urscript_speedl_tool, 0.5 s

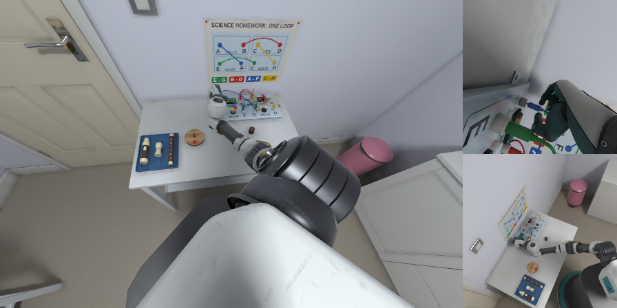R -11 580 710, 54 41 74, -81 0 59, 9, tips 17 29 107, 18 61 109, 7 44 65, -10 42 57, -22 42 52. Base. Head -52 57. Camera 639, 6 87 50, 100 -7 0

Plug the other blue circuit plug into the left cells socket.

speedl(in_tool([-0.012, -0.001, -0.005, 0.01, 0.03, -0.01]), a=5)
rq_move(238)
set_thumb([0.002, 0.006, -0.001])
set_index([0.001, -0.004, 0.000])
set_middle([0.000, 0.000, 0.013])
set_ring([0.000, 0.000, 0.011])
set_little([0.000, -0.002, 0.007])
set_base([0.000, 0.000, 0.000])
set_head([0.00, 0.00])
